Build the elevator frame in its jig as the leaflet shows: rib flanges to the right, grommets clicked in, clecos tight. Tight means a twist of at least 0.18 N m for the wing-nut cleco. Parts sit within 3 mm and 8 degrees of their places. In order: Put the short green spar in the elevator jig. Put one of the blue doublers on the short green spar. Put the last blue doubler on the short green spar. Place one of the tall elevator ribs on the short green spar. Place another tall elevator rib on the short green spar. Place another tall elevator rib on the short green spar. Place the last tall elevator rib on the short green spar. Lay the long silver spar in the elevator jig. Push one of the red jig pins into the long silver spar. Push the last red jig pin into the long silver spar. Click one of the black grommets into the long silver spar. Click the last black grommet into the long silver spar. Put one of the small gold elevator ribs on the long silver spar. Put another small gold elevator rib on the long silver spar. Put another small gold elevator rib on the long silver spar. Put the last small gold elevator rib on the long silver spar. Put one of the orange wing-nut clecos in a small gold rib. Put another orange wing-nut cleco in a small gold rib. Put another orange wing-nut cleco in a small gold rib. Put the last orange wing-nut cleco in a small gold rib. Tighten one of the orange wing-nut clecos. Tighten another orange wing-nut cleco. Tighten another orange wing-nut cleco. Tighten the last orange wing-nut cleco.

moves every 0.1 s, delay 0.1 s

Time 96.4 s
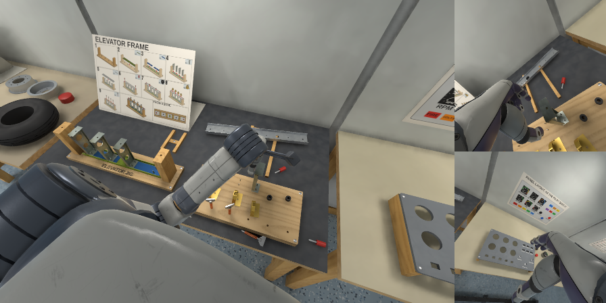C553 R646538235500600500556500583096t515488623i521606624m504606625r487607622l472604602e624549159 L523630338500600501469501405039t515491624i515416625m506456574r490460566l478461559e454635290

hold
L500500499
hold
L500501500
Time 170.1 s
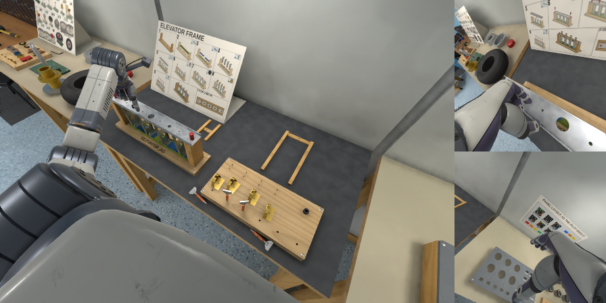C553 R646537235500600500556500583096t515488623i521606624m504606625r487607622l472604602e624549159 L413629403508598483542481411021t515476624i515423627m506456574r490460566l479461560e408604312

L548493472500503500500i500505499
L546494473500503500500
L546495473500504500500
L547496472500505500500
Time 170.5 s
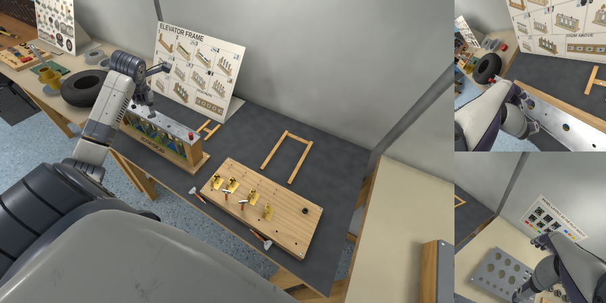C553 R646538235500600500556500583096t515488623i521606624m504606625r487607622l472604602e624549159 L433626392507598484539483409019t515477624i515428625m506456574r490460566l479461560e410610308

L548497472500506500500e509509497
L548498472501507500500
L547500472501509499500
L547502472502511499500
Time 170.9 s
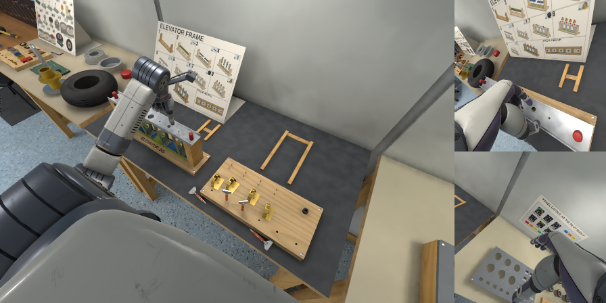C553 R646538235500600500556500583096t515488623i521606624m504606625r487607622l472604602e624549159 L453624380505599485531484406019t515477624i515429625m506456574r490460566l479461560e415614307

L547504472502512500500
L546505473502513500500
L547507473503515500500
L547508472503516500500
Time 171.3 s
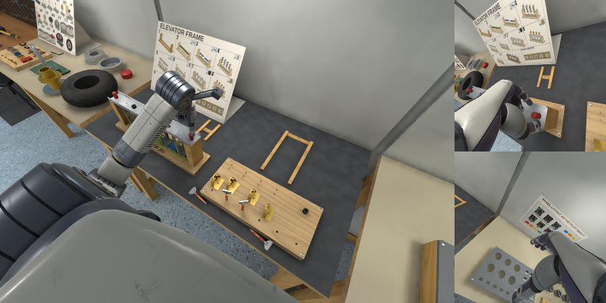C553 R646538235500600500556500583096t515488623i521606624m504606625r487607622l472604602e624549159 L473626368502599488514488402019t515477624i515429625m506456574r490460566l479461560e420619306

L546510471503515500500
L545511472503513499500
L546512473502511499500
L546512473502510500500e523509500
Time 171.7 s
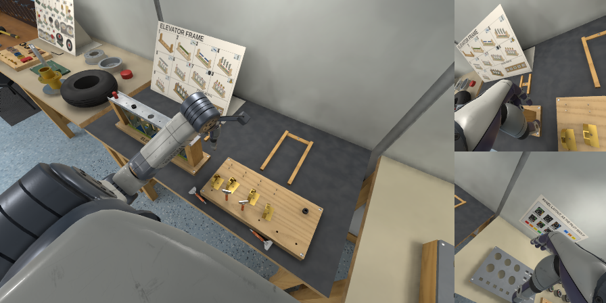C553 R646538235500600500556500583096t515488623i521606624m504606625r487607622l472604602e624549159 L493630357500600493492493401019t515477624i515429625m506456574r490460566l479461560e427623304

L545513473501508500500e524509499
L545514473501507500500
L545515473501505499500
L545515473501504499500
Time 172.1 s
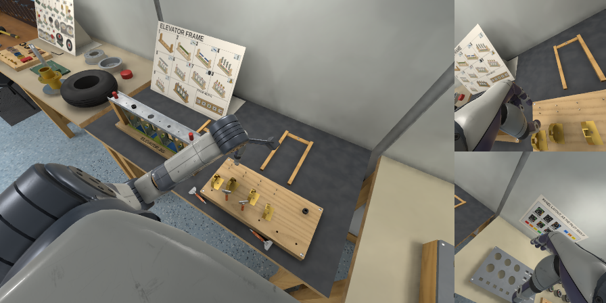C553 R646538235500600500556500583096t515488623i521606624m504606625r487607622l472604602e624549159 L512635345499600495480495402019t515477624i515429625m506456574r490460566l479461560e438627303

L544515473
L544515473500501500500
L544516473500501500500
L544516474e534504490
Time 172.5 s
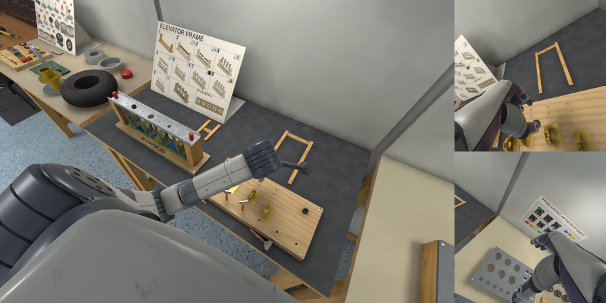C553 R646538235500600500556500583096t515488623i521606624m504606625r487607622l472604602e624549159 L531642334499600496476496403019t515477624i515429625m506456574r490460566l479461560e453631299

L545517473e535503489
L545516473e535502487
L543516474
L540515475
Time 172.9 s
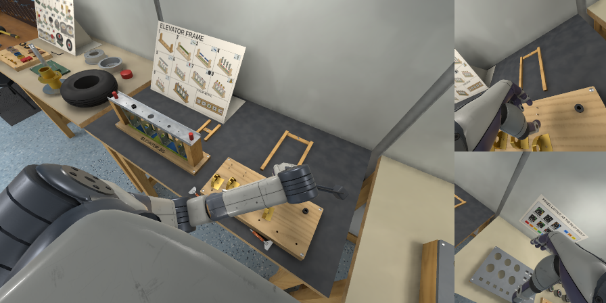C553 R646538235500600500556500583096t515488623i521606624m504606625r487607622l472604602e624549159 L551649322499600496476496403019t515477624i515429625m506456574r490460566l479461560e469633294

L535513479
L528510483e521496495
L517506490e512495502
L507502496e504498503
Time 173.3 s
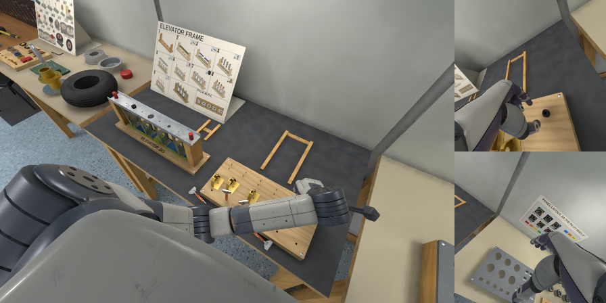C553 R646538235500600500556500583096t515488623i521606624m504606625r487607622l472604602e624549159 L566655313499600496476496403019t515477624i515429625m506456574r490460566l479461560e481631289

hold
hold
hold
L499508501502500500500
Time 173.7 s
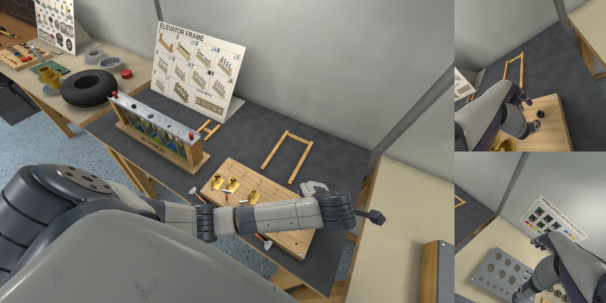C553 R646538235500600500556500583096t515488623i521606624m504606625r487607622l472604602e624549159 L568655312499600496476496403019t515477624i515429625m506456574r490460566l479461560e482631290

L499516502503501499500
L498519502503501499500
L499517501
L500515500
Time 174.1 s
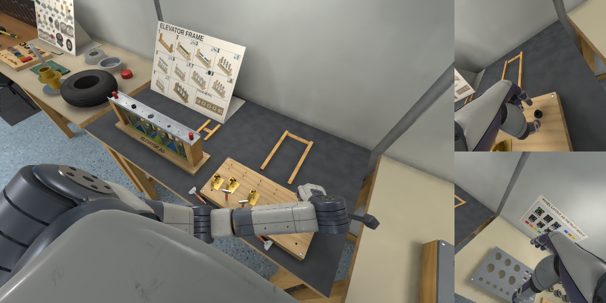C553 R646538235500600500556500583096t515488623i521606624m504606625r487607622l472604602e624549159 L567660313500600499475499403019t515477624i515429625m506456574r490460566l479461560e480632289

L500513500
L500508500
hold
hold
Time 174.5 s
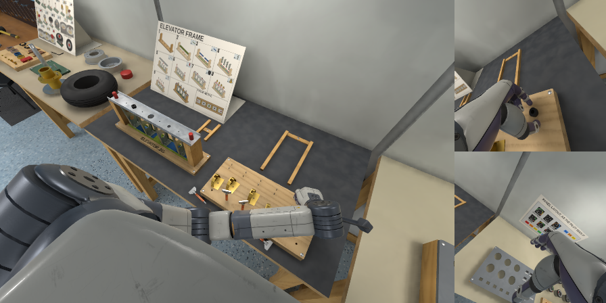C553 R646538235500600500556500583096t515488623i521606624m504606625r487607622l472604602e624549159 L567665313500600500475500403019t515477624i515429625m506456574r490460566l479461560e478632288

Lt500496500i500505500
hold
Lt500496500i500505500
Lt500496500i500505500
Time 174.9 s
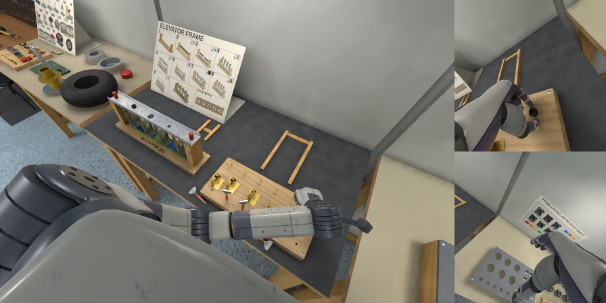C553 R646538235500600500556500583096t515488623i521606624m504606625r487607622l472604602e624549159 L567665313500600500475500403014t515474624i515433625m506456574r490460566l479461560e478632288

Lt500496500i500505500
Lt500496500i500505500
Lt500496500i501505500
Lt500496500i501506500
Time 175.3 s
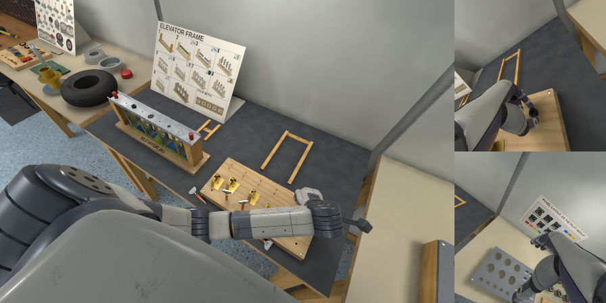C553 R646538235500600500556500583096t515488623i521606624m504606625r487607622l472604602e624549159 L567665313500600500475500403007t515470624i515438626m506456574r490460566l479461560e478632288

Lt500498499i500503499
Lt501492498i501508497m500500499r500500498l500499498
L500500500t501486496i502513495m500500497r500500497l500500497
Lt502484495i503514495l501500497
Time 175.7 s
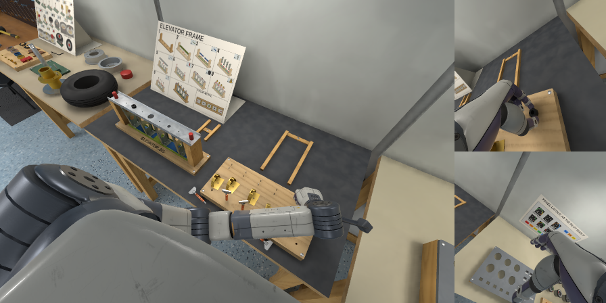C553 R646538235500600500556500583096t515488623i521606624m504606625r487607622l472604602e624549159 L567665313500600500475500403005t515469624i516440625m506456574r490460565l479461559e478632288

Lt502483495i503515495m500500497r500500497l501500497
Lt502484495i502515495m500500497r500500497
Lm500500497l500500498
Lm500500497r500500497l500500498
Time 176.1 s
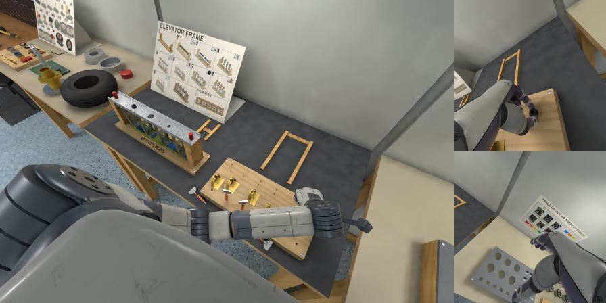C553 R646538235500600500556500583096t515488623i521606624m504606625r487607622l472604602e624549159 L567665313500600500475500403004t515468624i516440626m506456570r490460561l479461555e478632288

hold
L499499500m500500497r500499497l500499498
L496492502
L491484506
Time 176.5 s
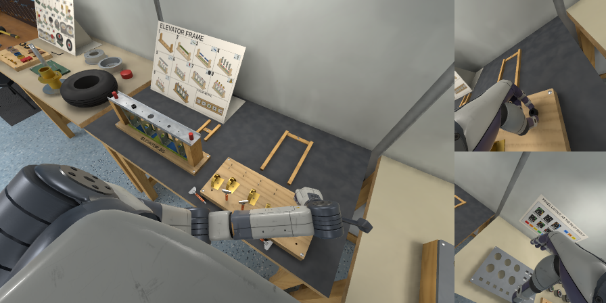C553 R646538235500600500556500583096t515488623i521606624m504606625r487607622l472604602e624549159 L567665313500600500475500403004t515468624i516440625m506456566r490459559l479460553e478632288

L480481514m500500497r500499498l500499499
L468481522e474500517
L459482528e466499520
L457480530t503485495m500499499r499499499l500499499e464497519
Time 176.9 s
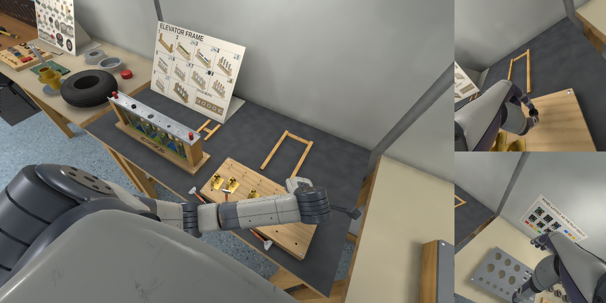C553 R646538235500600500556500583096t515488623i521606624m504606625r487607622l472604602e624549159 L557657320500600500475500403004t515468624i516440625m506456563r490458557l478459552e472633293

L456480530500499500500e463496517
L456480530
L455480529500497501500
L455480530500495501500
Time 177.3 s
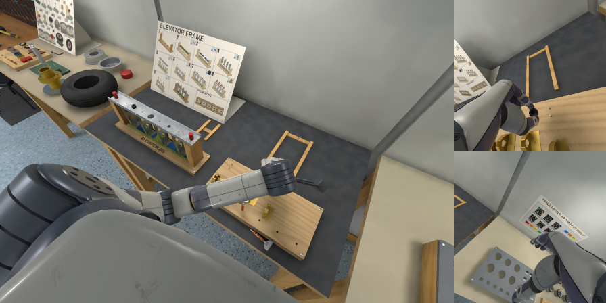C553 R646538235500600500556500583096t515488623i521606624m504606625r487607622l472604602e624549159 L538648333501600500476500403005t516467624i516440626m506455563r490458556l478458551e456631300

L456480529501493500500
L455480529501492500500e469489511
L455480529501491501500e470488511
L455480529501489501500e473488509
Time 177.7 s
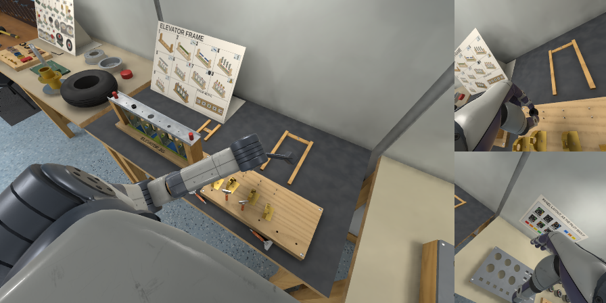C553 R646538235500600500556500583096t515488623i521606624m504606625r487607622l472604602e624549159 L518640345500600501486501401005t516467624i516440626m506455563r490458556l478458551e442628304

L455481528501488500500
L455480528501487500500
L455480528501486500500
L454481528501485500500
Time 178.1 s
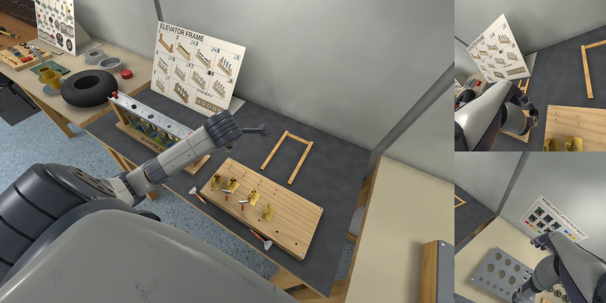C553 R646538235500600500556500583096t515488623i521606624m504606625r487607622l472604602e624549159 L499631357500600502504502400005t516467624i516440626m506455563r490458556l478458551e431623307

L453483528501485501500
L453485528501486501500e479487505
L452488528501486501500
L451491527501487500500
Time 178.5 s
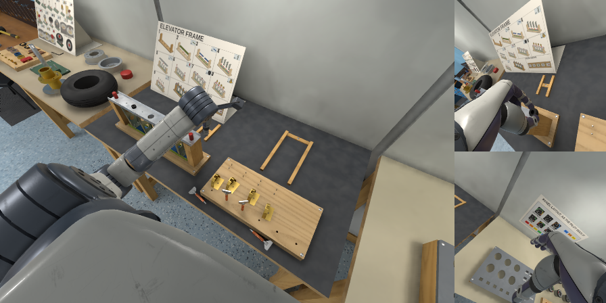C553 R646538235500600500556500583096t515488623i521606624m504606625r487607622l472604602e624549159 L479624369499600504526504403005t516467624i516440626m506455563r490458556l478458551e422618308

L450497525501489500500
L450503524501490500500
L452511521501493501500
L457516517501496501500e479494483
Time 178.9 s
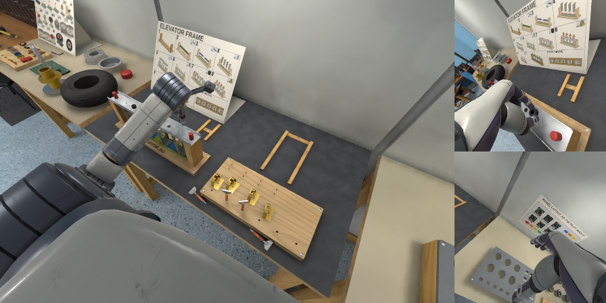C553 R646538235500600500556500583096t515488623i521606624m504606625r487607622l472604602e624549159 L458624380499600504541504409005t516467624i516440626m506455563r490458556l478458551e414614306

L466518512e482496484
L476515508501499500500
L487509504t501485495i503516494r500499500
L496503501
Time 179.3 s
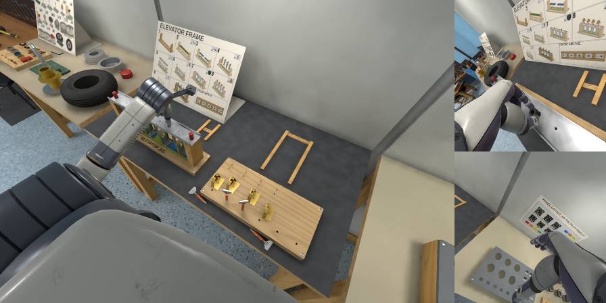C553 R646538235500600500556500583096t515488623i521606624m504606625r487607622l472604602e624549159 L444631385499600505543505410005t516467624i516440626m506455563r490458556l478458551e407613299

hold
hold
L502502501497500506500
L504503501495500512500
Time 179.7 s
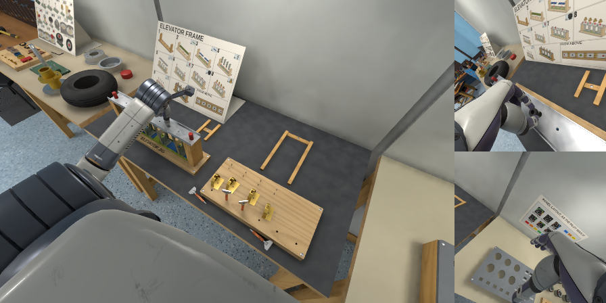C553 R646538235500600500556500583096t515488623i521606624m504606625r487607622l472604602e624549159 L444631385498600505543505410005t515468624i516441625m506455563r490457556l478458551e406613299

L505503502494500514500
L505503502495500513500
L503504502497500509500
L500504500
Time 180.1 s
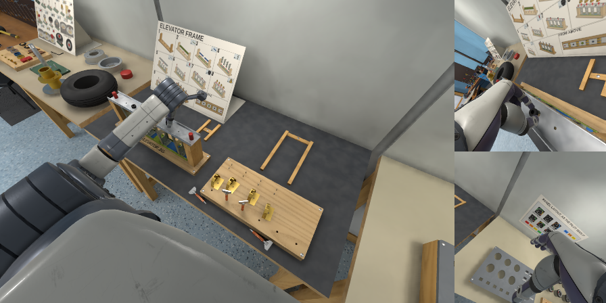C553 R646538235500600500556500583096t515488623i521606624m504606625r487607622l472604602e624549159 L445632385479598497542506409005t515468624i516441625m506455563r490457556l478458551e409610306

L499504499
L500503499
L501503501
hold
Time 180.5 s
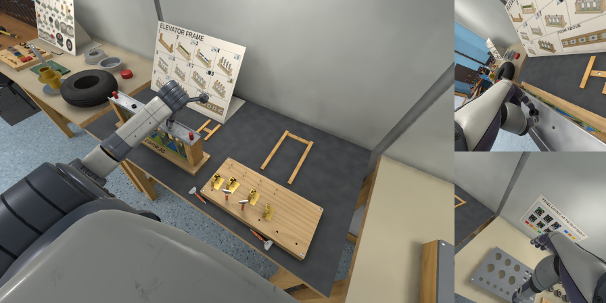C553 R646538235500600500556500583096t515488623i521606624m504606625r487607622l472604602e624549159 L445634385478597497542507409005t515468624i516441625m506455563r490457556l478458551e409610307

L502501501
L502501500500500499500
L500501499502500494500
L497501499504500490500
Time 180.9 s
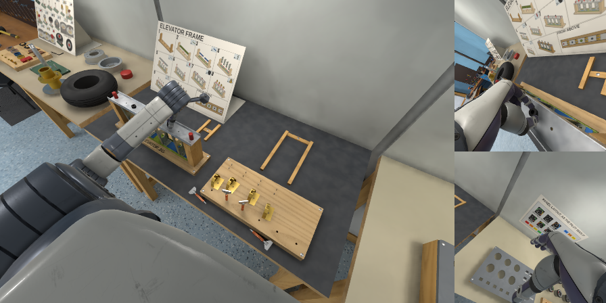C553 R646538235500600500556500583096t515488623i521606624m504606625r487607622l472604602e624549159 L446634385479598497542506409005t515467624i516440625m506455563r490457556l478458551e410610307

L496501498506500488500
L496501498506500488500
L497501499504500492500
Lt504485495
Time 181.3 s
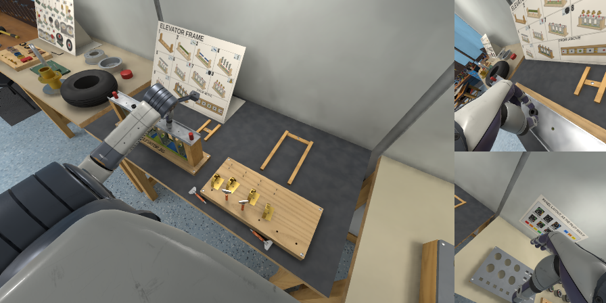C553 R646538235500600500556500583096t515488623i521606624m504606625r487607622l472604602e624549159 L445634385495600505543506410005t515467624i516440626m506455563r490457556l478458551e407613300

L500501500
hold
hold
hold
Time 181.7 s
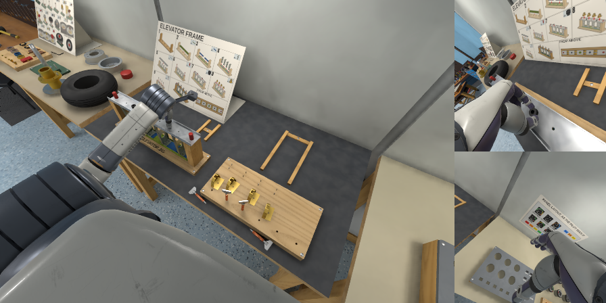C553 R646538235500600500556500583096t515488623i521606624m504606625r487607622l472604602e624549159 L445635385497600505543506410005t515467624i516440626m506455563r490457556l478458551e406613298

L500501500t502493498i501508497
Lt499500500i500501500
Lt500502500i500498500
Lt500505500i500496500
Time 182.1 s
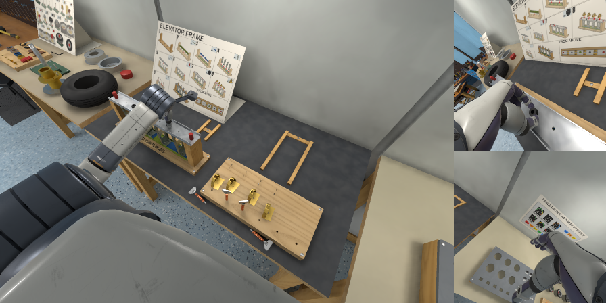C553 R646538235500600500556500583096t515488623i521606624m504606625r487607622l472604602e624549159 L445635385497600505543506410006t515468624i516439626m506455563r490457556l478458551e406613298

Lt500505500
hold
Lt500504501
L500501500t500504501
L500498500t500504501
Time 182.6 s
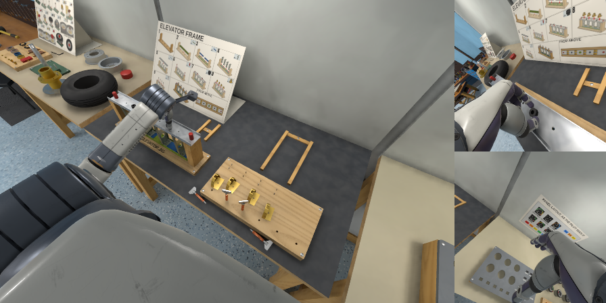C553 R646538235500600500556500583096t515488623i521606624m504606625r487607622l472604602e624549159 L445635385497600505543506410010t515471624i516435626m506455563r490457556l478458551e406613298

L500492500499500500500t500505501e497495504
L500489499498500499500t500502500i500498500m500500501r500501501l500500501
L501491497495500497500t500499500i499498500m500501505r500502503l500502504
L502496496493500496500t500501500i499496500m500500506r500503504l500501503
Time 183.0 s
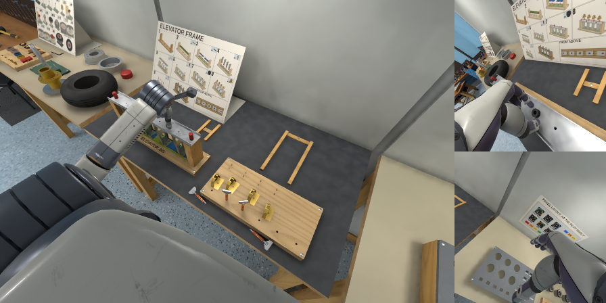C553 R646538235500600500556500583096t515488623i521606624m504606625r487607622l472604602e624549159 L445632384498600503543504410015t515475624i516434626m506455563r490458557l478458551e406612299

L503498496492500496500m500500506r500501506l501502505
L502499496491500496500m500499504r500501505l501500503
L502499496491500496500m500500502l500500503
L502500496493500497500m500500502r500500502l500500502
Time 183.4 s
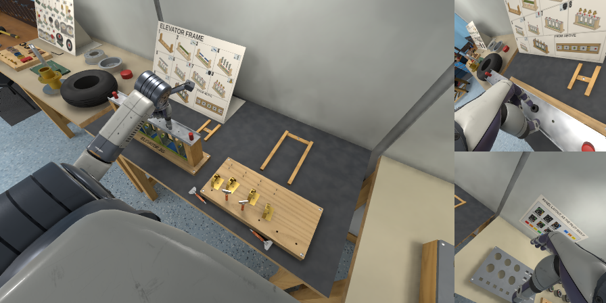C553 R646538235500600500556500583096t515488623i521606624m504606625r487607622l472604602e624549159 L446631382504599491543490410017t515475624i515431626m507455570r490460563l478460557e407612302

L502499496494500497500m500500502r500500502
L501500497495500497500r500500502l501500501
L501500499m500500502l501500501
hold
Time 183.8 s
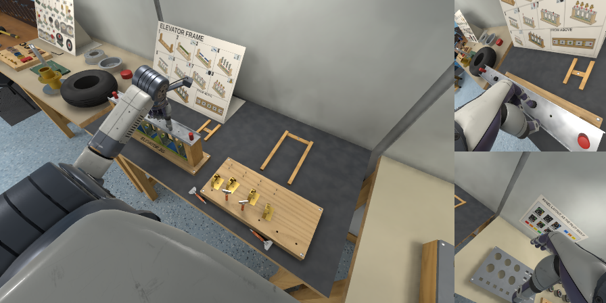C553 R646538235500600500556500583096t515488623i521606624m504606625r487607622l472604602e624549159 L447631380508598483542481411017t515476624i515431626m507455572r490460566l479460559e409611304

hold
Lm500501501
L500503500
L500508500
L500511500
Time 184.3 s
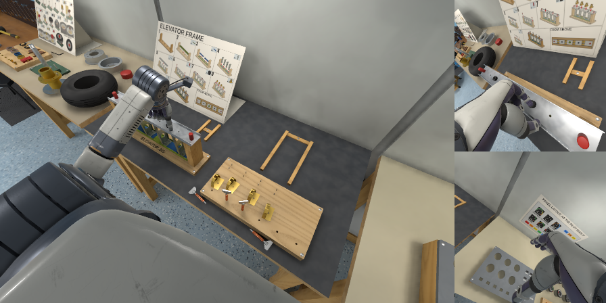C553 R646538235500600500556500583096t515488623i521606624m504606625r487607622l472604602e624549159 L447632380508598483542481411017t515476624i515431626m507456574r490460566l479460559e409612304

L500513499
L500515499
L500517498i499496501
L501517498i499495501
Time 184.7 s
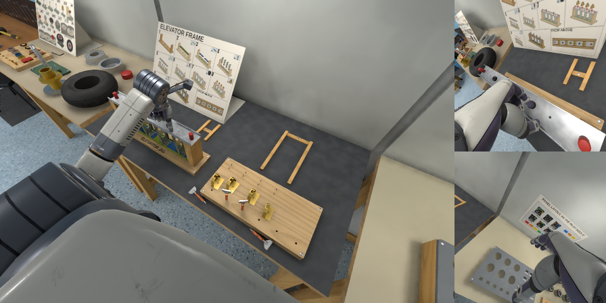C552 R646538235500600500556500583096t515488623i521606624m504606625r487607622l472604602e623549160 L446633382508599485543483411015t515476624i516434625m507456574r490460566l479460559e409612304

L501517498i499494501
Li499494501
Li499493501
hold
L500513498i499492501
L500505498i499491502
L502496497497502501500
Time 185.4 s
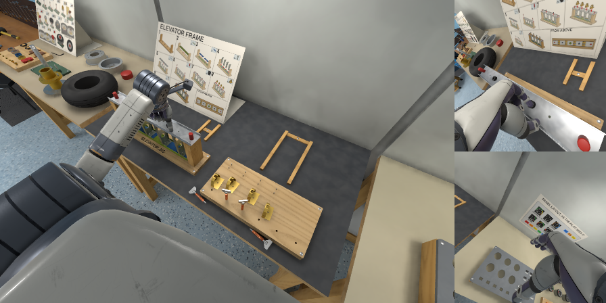C552 R646538235500600500556500583096t515488623i521606624m504606625r487607622l472604602e623549160 L447633381508599485542483411016t515475624i515432624m507456574r490460566l479460559e408613304

L506487495498505502500
L515480489499512503500t500513500i500482500
L527477479501521505500i501488499
L537480472503526506500i501494499
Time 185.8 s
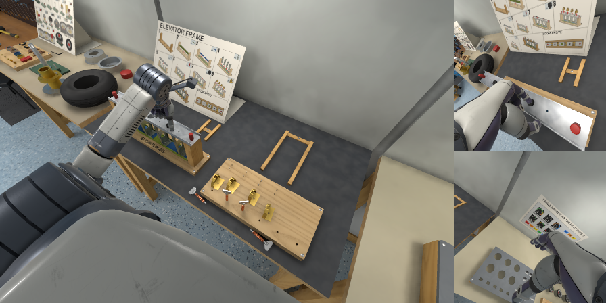C553 R646538235500600500556500583096t515488623i521606624m504606625r487607622l472604602e624549159 L451627377502599483531483407029t515481625i514418626m507456574r490460566l479460559e408611304

L543487469503527506500i500502500
L545496469503526506500i500503500
L545505470503525505500
L541514470503523504500
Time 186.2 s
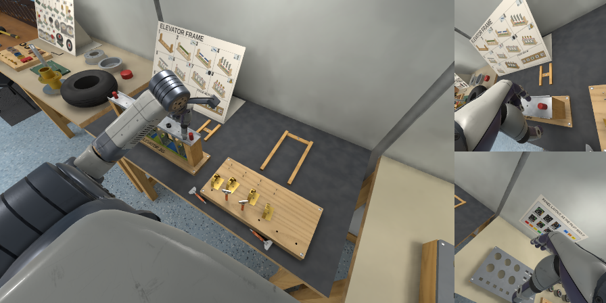C553 R646538235500600500556500583096t515488623i521606624m504606625r487607622l472604602e624549159 L469623364487599490494490401036t515488624i515417626m507456574r490460566l479460559e408609307

L536524469503520503500
L531533469503517502500
L525540471503515502500
L520542474502513501500e496508482
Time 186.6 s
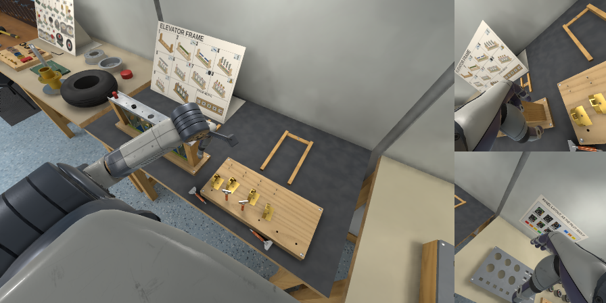C553 R646538235500600500556500583096t515488623i521606624m504606625r487607622l472604602e624549159 L483634352481598500467493406036t515489624i515418626m507456574r490460566l479460559e410612305

L516541477502511501500e496507483
L513536481502508501500e497507485
L510529485501506500500
L506519490501504500500
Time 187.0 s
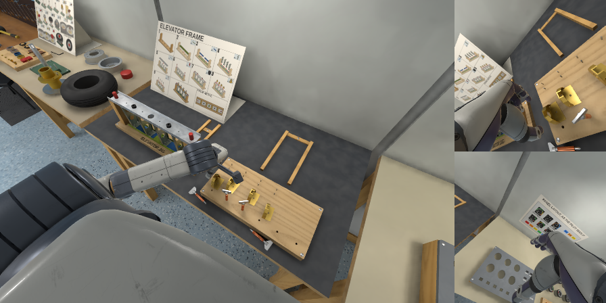C553 R646538235500600500556500583096t515488623i521606624m504606625r487607622l472604602e624549159 L490650343479598506454495411036t515489624i515418626m507456574r490460566l479460559e409616298

hold
hold
hold
hold
L499509501500500499500
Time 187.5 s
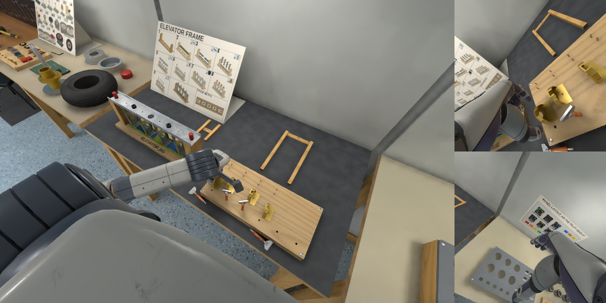C553 R646538235500600500556500583096t515488623i521606624m504606625r487607622l472604602e624549159 L491653341479597507451496413036t515489624i515418626m507456574r490460566l479460559e409617296

L498518502500500498500
L498520502
L498519502501500499500
L499517501
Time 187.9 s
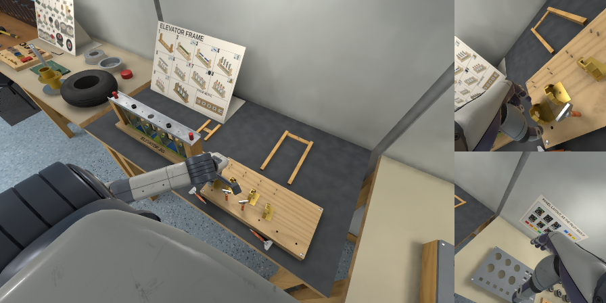C553 R646538235500600500556500583096t515488623i521606624m504606625r487607622l472604602e624549159 L490659342480598507451496413036t515489624i515418626m507456574r490460566l479460559e408617294

L499513500
L499507500
hold
hold
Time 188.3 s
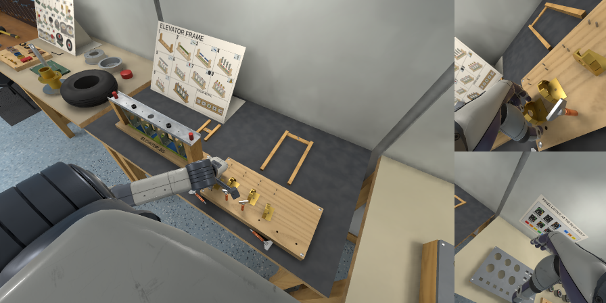C553 R646538235500600500556500583096t515488623i521606624m504606625r487607622l472604602e624549159 L490665342481598508451497413036t515489624i515418626m507457574r490460566l479460559e407617291

Lt500495500i500505500
hold
Li500505500
Lt500496500i500505500
